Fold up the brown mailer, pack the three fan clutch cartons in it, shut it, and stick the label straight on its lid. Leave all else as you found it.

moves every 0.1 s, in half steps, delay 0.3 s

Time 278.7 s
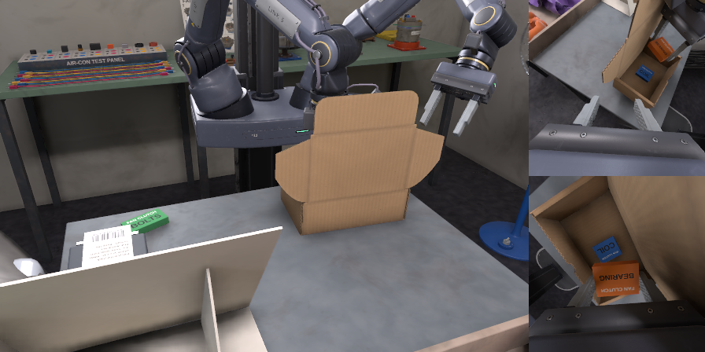C528 R533597439500600500490500401070e478500482 L589581449453578459428493569060e613503545

R533590513502484499500
R510598504e537550481
R496584501e526540485
R496560501497500499511
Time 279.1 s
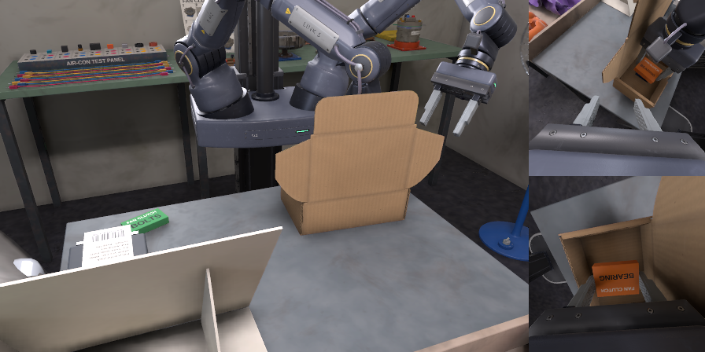C528 R549606444500600500517500402070e489508481 L589581449453578459428493569060e613503545

R496532501
hold
R494518500
hold
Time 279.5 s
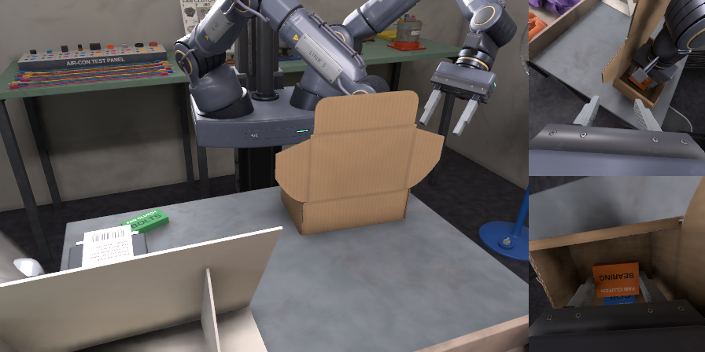C528 R550620444500600500518500402071e495516478 L589581449453578459428493569060e613503545

hold
hold
hold
hold
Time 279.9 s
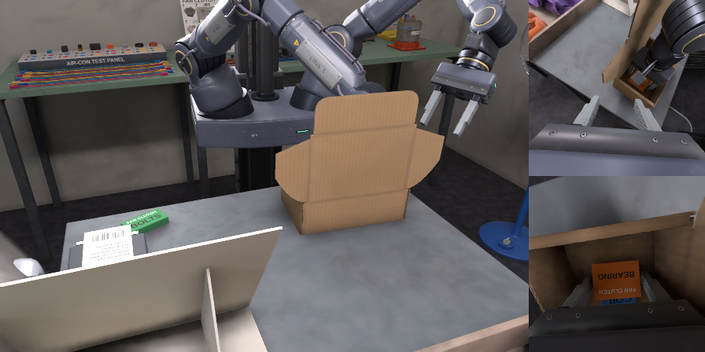C528 R549623444500600500519500402081e496517477 L589581449453578459428493569060e613503545

R498454501
R496410501500500500529
R487386501500502500500
R471398499500508500500
R441424492500516500500
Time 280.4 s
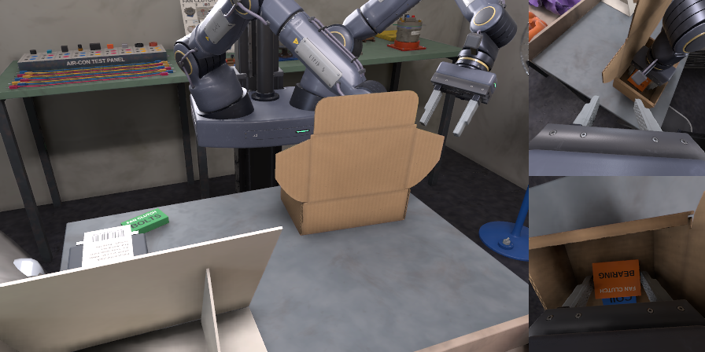C528 R549620444500600500518500402081e495516478 L589581449453578459428493569060e613503545

R409460487500524500500
R387486483502528499500
R386496484502530499500
R386500484501530502500
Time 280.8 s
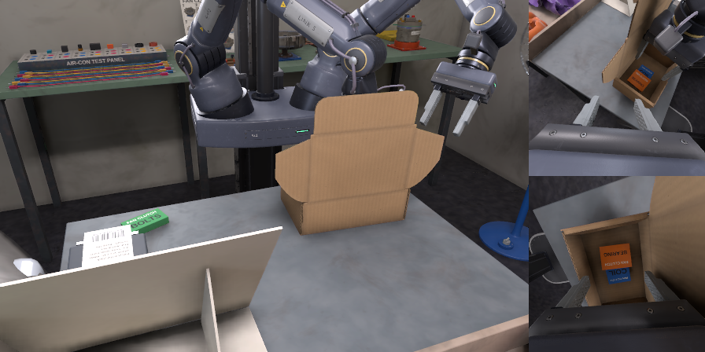C528 R546601443501600499515499401094e486504482 L589581449453578459428493569060e613503545

R390498484501528502500
R386498484500528500500
R388500485500528500500
R388500485500530500500
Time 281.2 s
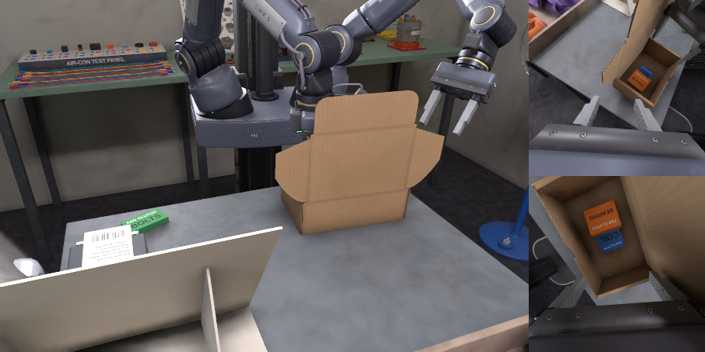C528 R524598440501600500495500400110e472497484 L589581449453578459428493569060e613503545

R386498484500530500500
R387498483500530500500
R387500483500528500500
R390500484500528500500
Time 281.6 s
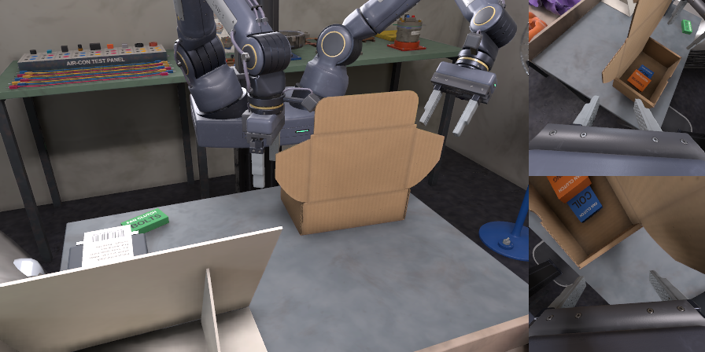C528 R498598436500600500472500404110e459493486 L589581449453578459428493569060e613503545

R386500484501530502500
R388498485501530502500
R386498484500530500500
R387500483500530500500
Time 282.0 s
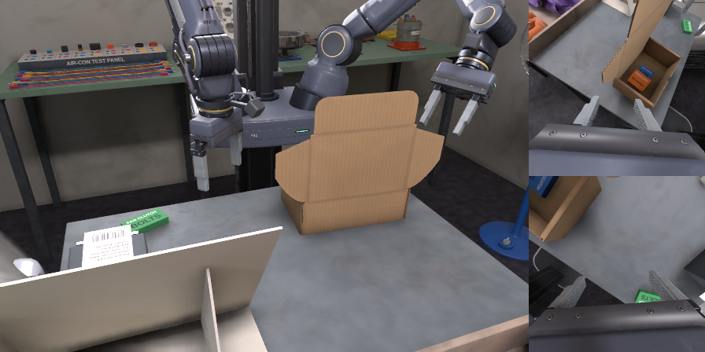C528 R475599432501600500453500412110e449491488 L589581449453578459428493569060e613503545

R390508484500528500500
R410528487498522501500
R436548491498516501500
R464554495500510500500
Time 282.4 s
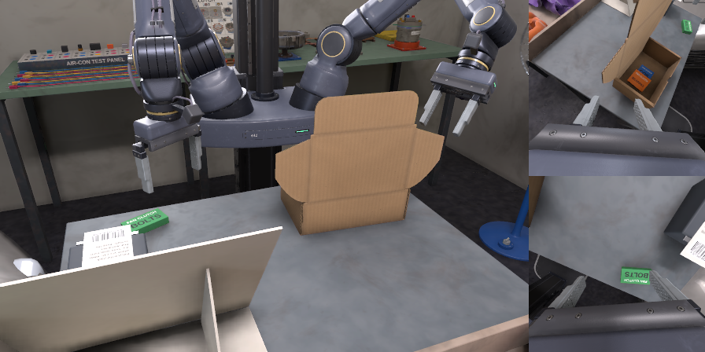C528 R455598429501600500437500422110e441492490 L589581449453578459428493569060e613503545

R487546499
R501526502
hold
hold
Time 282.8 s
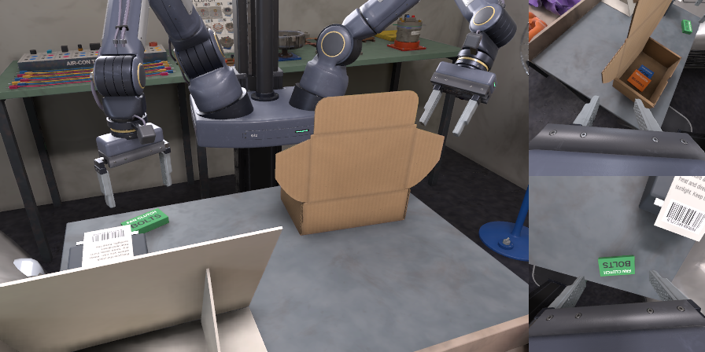C528 R438607426501600500426500433110e436496485 L588581449453578459428493569060e613503545

hold
hold
hold
hold
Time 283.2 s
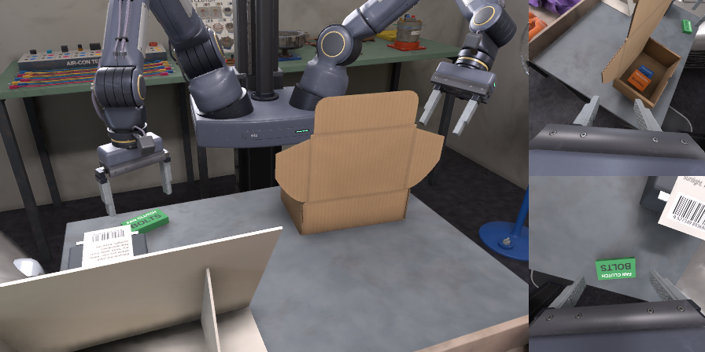C528 R438610426501600500426500433110e436498483 L588581449453578459428493569060e613503545

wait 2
R500534504500500500497
R499568507500502500496
R499574507
R499552503
R499526503498500501497
hold
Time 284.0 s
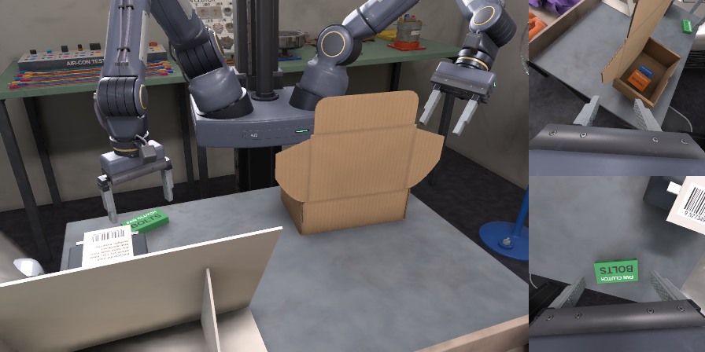C528 R438615427500600500426500433110e437501480 L588581449453578459428493569060e613503545

hold
R501498502500500500497
hold
R500498500500500500497
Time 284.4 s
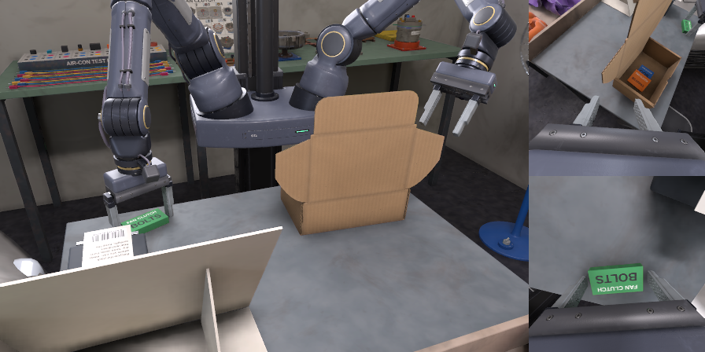C528 R438624427500600500425500433103e437504477 L588581449453578459428493569060e613503545

hold
R499498503500500500497
hold
R499498503500500500497
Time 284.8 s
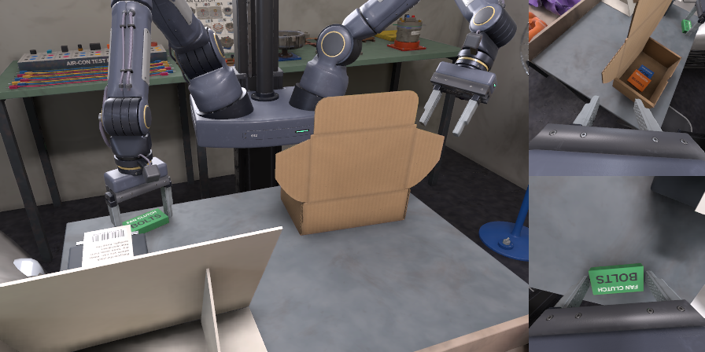C528 R438624427500600500425500433097e437504477 L588581449453578459428493569060e613503545

hold
R500500500500500500497
hold
R501498502500500500497
